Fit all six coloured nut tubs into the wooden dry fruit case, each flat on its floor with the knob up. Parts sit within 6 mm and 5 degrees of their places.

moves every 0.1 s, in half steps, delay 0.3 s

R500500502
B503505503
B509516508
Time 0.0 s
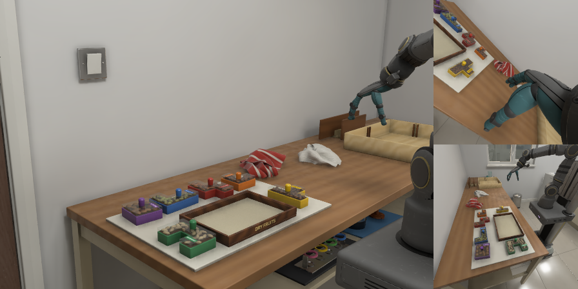C515 R605562559500600500435500576080t513490603i518589604m503590605e620506464

B516528515
B519534518
B516530516
B509517509
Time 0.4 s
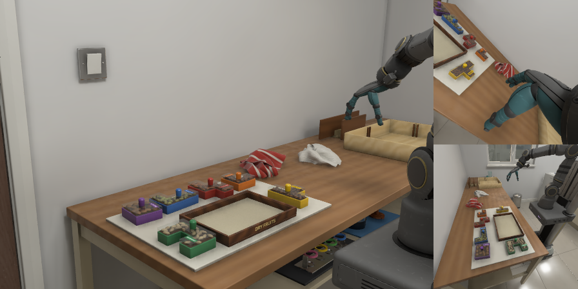C515 R600562558500600500433500575080t513490603i518589604m503590605e618506463

hold
hold
hold
hold
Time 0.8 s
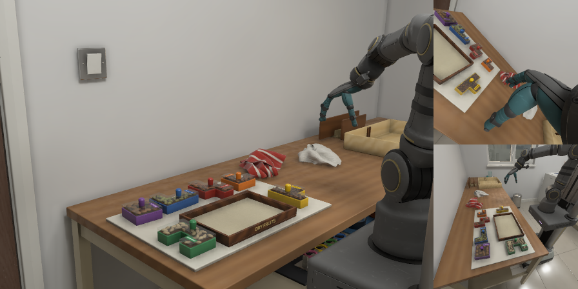C515 R584562554500600500431500572080t513490603i518589604m503590605e605506460

hold
hold
hold
R500508502e500508500
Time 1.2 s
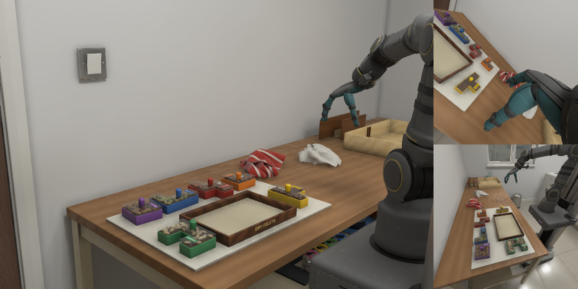C515 R585562555500600500431500572080t513490603i518589604m503590605e605506460

R500524502e500524500
R500544502e500542500
R498556502e500554500
R498558502e500560500
R498548502e500552500
R500532500
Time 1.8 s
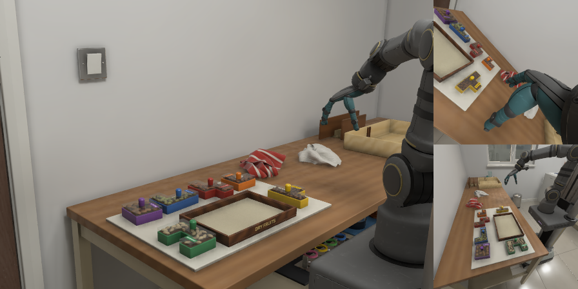C515 R585566555500600500431500572080t513490603i518589604m503590605e605509460

hold
R500506500
hold
hold
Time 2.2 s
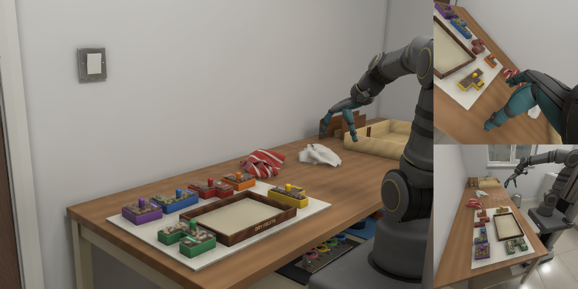C515 R585573555500600500431500572080t513490603i518589604m503590605e605517460

hold
hold
Ri501500500m501500500
Ri502500500
Rm502500500
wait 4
R496502502500498500500t500503501i500494501m500497500
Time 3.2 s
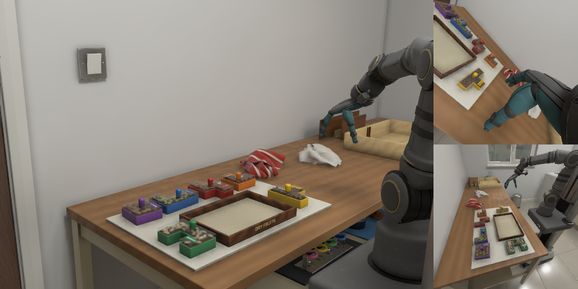C515 R585573554500600500431500572080t513490603i520589604m505590605e605517460

R492506503500496500500t500508501i500488501m500491500
R482516503500490500500t500511501i500486501m500488500
R472528504500482500500t500512500i500488500m500488500
R458540505500474500500t500511500i500489500m500488500
R450546508500468500500t500511500i500489500m500488500
R445550509500466500500t500513500i500489500m500488500
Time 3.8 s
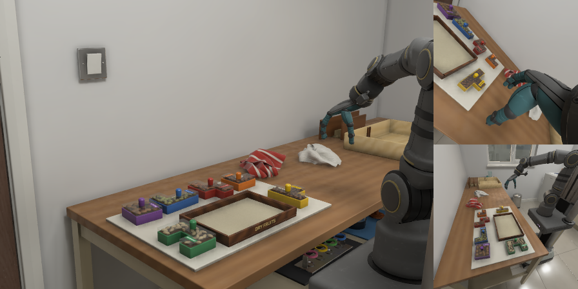C515 R584574555500600500429500570067t513499605i520576606m505580605e605517461

R441552509500464500500t500512500i500490500m500488500
R440552507500462500500t500511500i500494500m500495500
R440552507500462500500t500503500m500495500
R440552507500462500500t500503500m500497500
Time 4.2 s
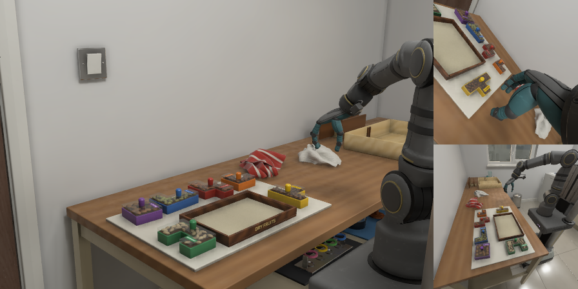C515 R577581556500600500419500558039t513512605i520563606m505566605e604517466

R440552507500462500500t500502499i500498499m500497499
R440552507500462500500t501509498i500495499m500495499
R440552507500462502500t500502500i500499500m500499500
R443552509500464502500t500505499i500498499m500497499
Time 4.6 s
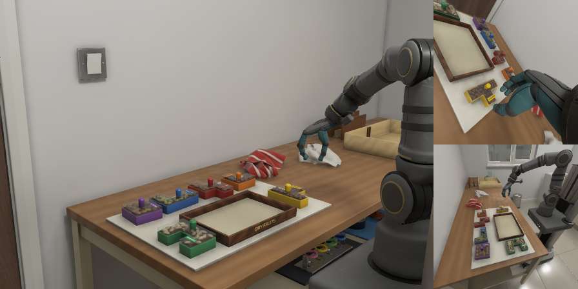C515 R568589557501600500409500541028t513519605i520559606m505559605e602517474

R445550509500466502500t499497501i500503501m500502501
R454542506500472500500i500502500
R464532503500478500500m500502501
R478520502
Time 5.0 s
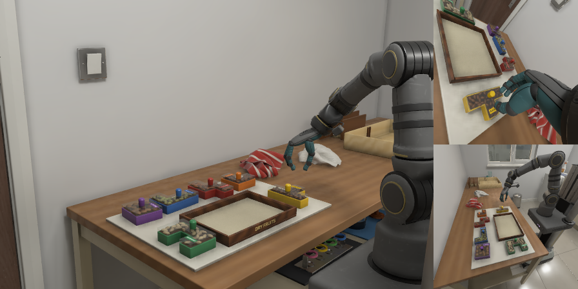C515 R559597558500600500403500522019t513524604i520556605m505556604e597518483

Rt500499500
hold
hold
hold
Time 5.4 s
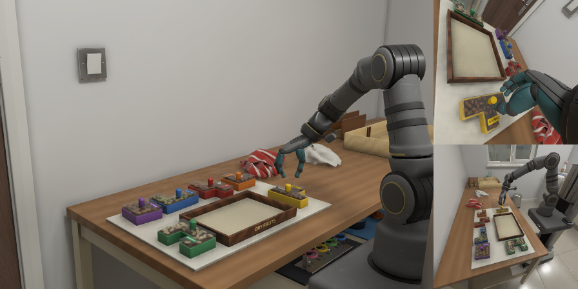C515 R554602558500600500401500511024t512521605i520558605m505558605e594520489

R500508500
R500516500t500503500i500498500m500497500
R498532500t500505500i500493500m500494500
R498542500i500491500
R498544500t500504500i500496500m500494500
R500538500t500504500i500496500m500495500
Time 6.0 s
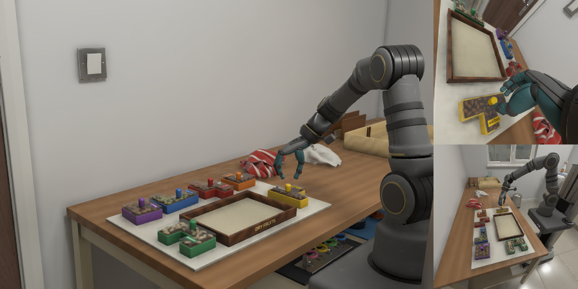C515 R553603558500600500401500511024t512521604i520558605m505558605e594521490

R500524500t500504500
Rt500503499i500499500m500498499
Rt501512496i499495498m500494497
Rt502520492i498491496m499491495
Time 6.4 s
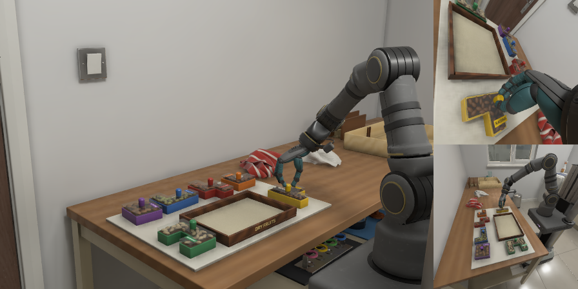C515 R553609558500600500401500511012t513526605i520551605m505551606e593522493

hold
Rt502520492i498490496m499490495
Rt503521491i498489496m500489495
hold
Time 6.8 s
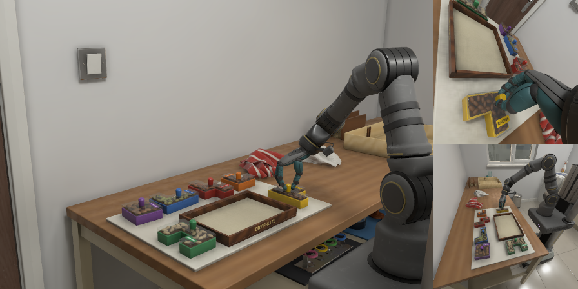C515 R553610558500600500401500511009t513528604i520549605m505550605e593522494

R500498502
R500488502t502520492
R496474500500502500500t502519492i499490496m499490495
R483450493500514500500t501518494m499490496
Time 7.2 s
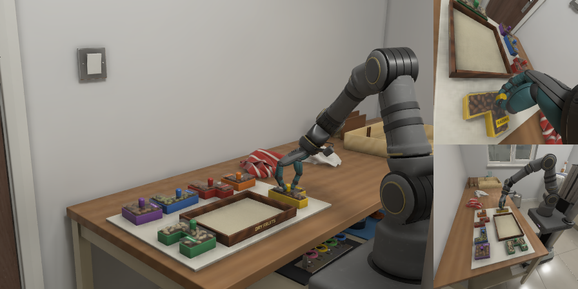C515 R553610558500600500401500511008t513529604i519549605m505549605e593522494

R464436483500532500500t501517494i499491497m499491496
R433444465500560500500t501516494i498492497
R408462453500582498500t501515495m499492497
R402480450502586498500t501513495i498493498m499493497
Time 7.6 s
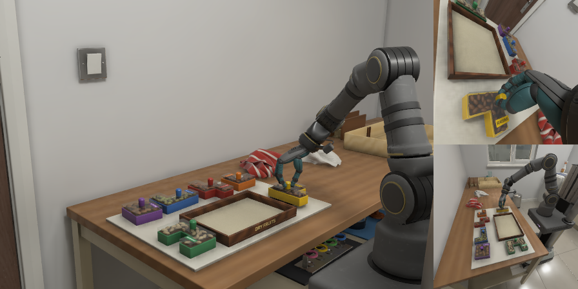C515 R552608558500600500401500512008t513529604i520549605m506549605e593521492

R410488455502578500500
R421492462504570502500t501513496
R427494466502562504500
R427496466502562504500
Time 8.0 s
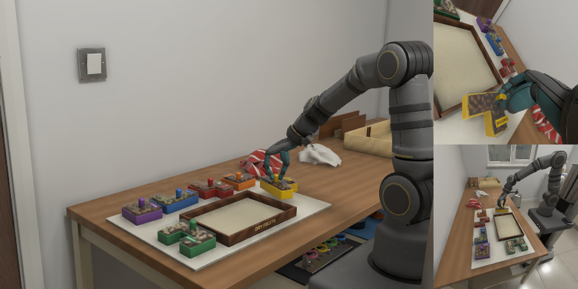C515 R541601552502600500411502545008t513528604i520549605m505549605e595518481

R427496466502562502500
R425498466502564502500m501494497
R425496468504566500500t501512496i499494498
R415498463504576500500t500511496
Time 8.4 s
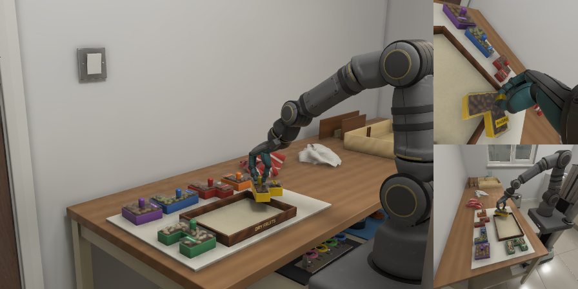C515 R530600547502600500431502573008t513528604i520549605m504549605e594517477

R398498456504590500500m500495498
R398502454504592500500
R410508457504582500500
R437508469504558500500
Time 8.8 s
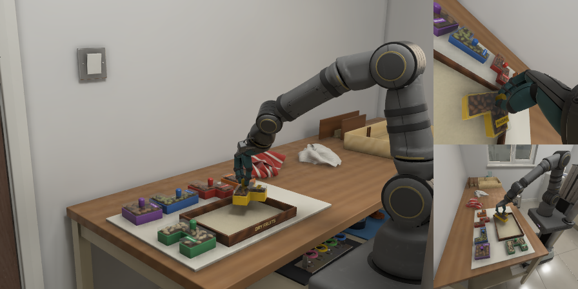C515 R519601541503600499459502591009t513528604i520549605m506549605e588519478

R464506483502534500500t501512496m499494497
hold
R496500498500506502500
Rt501513496i499493497
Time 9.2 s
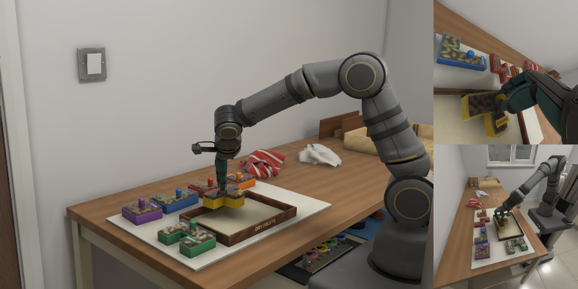C515 R505601535503600499501500600009t512528604i520549605m506550606e573524481

Rm500493497
Rt501514495
hold
Rt501515495
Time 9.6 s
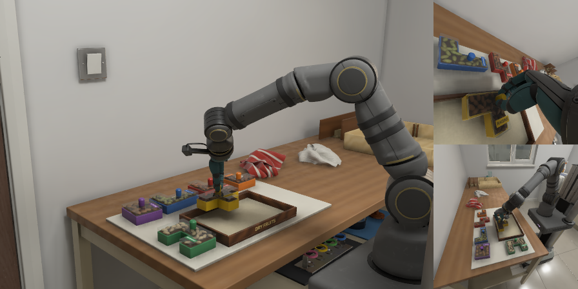C515 R503602534503600500507500600008t513528604i520549605m505549605e570526482

hold
hold
hold
hold
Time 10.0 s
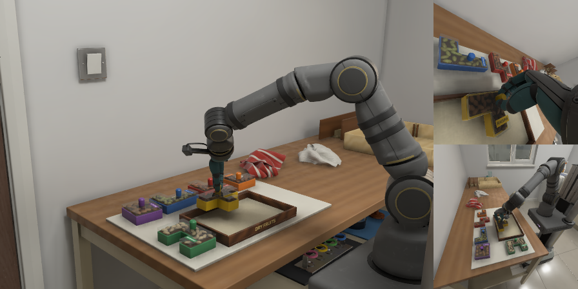C515 R503602534503600500507500600008t513528604i520549605m506549605e570526481

R502498502
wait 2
R502506502502502496500
R500512502501504494500
R500518502
R500520502
R500524502
R500528502
R500526502
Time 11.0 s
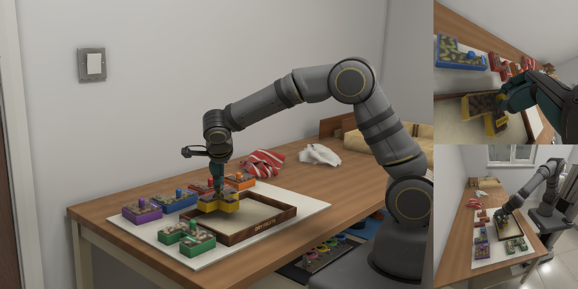C515 R503603534505600500509499600008t513528604i520549605m506549605e569527482

R500520502
hold
hold
hold
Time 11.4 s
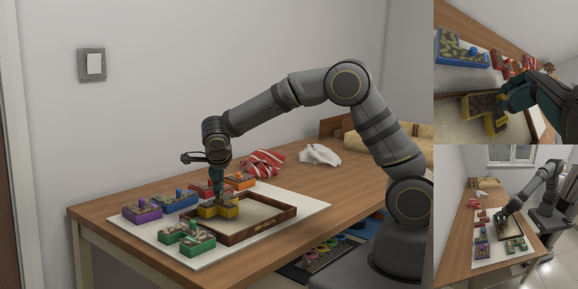C515 R503607534505600501509499600008t513528604i520549605m506549605e567528482

hold
Rt502511496i499494498m499494497
R502498502t500504499i500498499m500498499
Rt500499500i500501500m500501500
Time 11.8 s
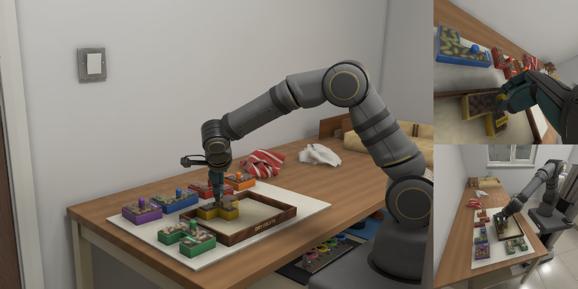C515 R503609534505600501509499600008t513528604i520549605m506549605e567528482

R502496502t500499500i500502500m500502500
R500488502t500498500i500502500m500502500
R500480502500498500500t500498500i500502500m500502500
R499468508500494500500t500494500i500505500m500507500
R498464520500486500500i500506500
R494470549500466502500t500497500
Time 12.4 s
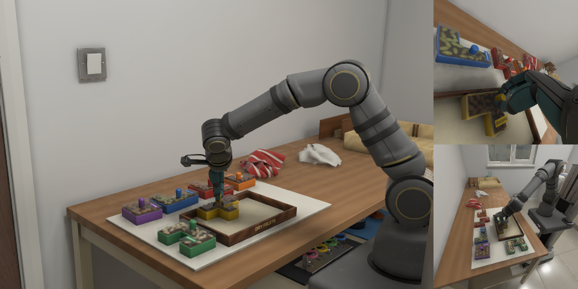C515 R503608534505600500509499600013t513525604i521551605m505552606e567528482

R490480579498442504500t500499500i499503500
R485490612498418504500
R483496632496402504500
R482500644497396506500
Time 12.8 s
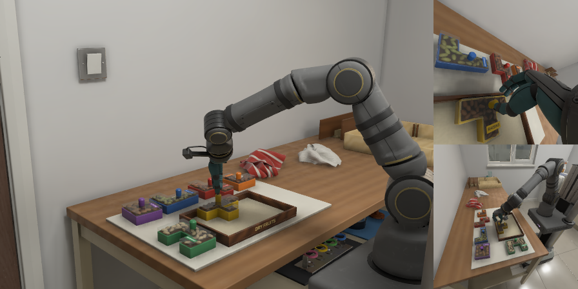C515 R502603538505600501500499600024t512521604i521557605m506558606e569527483

R482500642499398506500
R486500624499414508500
R490500595501434508500
R495500561500458506500
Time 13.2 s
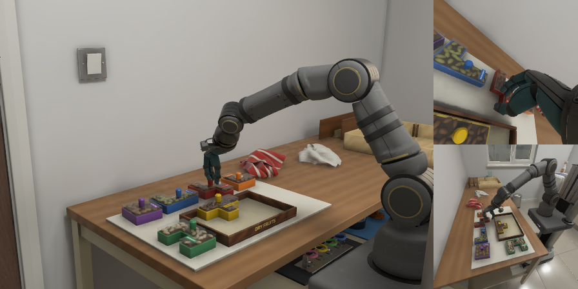C515 R499603556504600499453502588025t512521604i520558605m506558606e573527491

hold
R499500514
hold
hold
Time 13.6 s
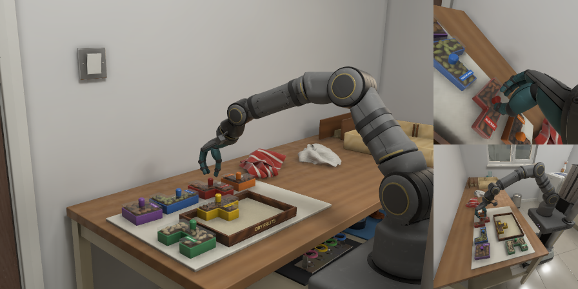C515 R498604570501600500426501567025t512521604i520558605m505558606e577534506

hold
hold
R502506500
R502512500t500503500i500499500m500496499
R502524502t500505500i500493500m500494499
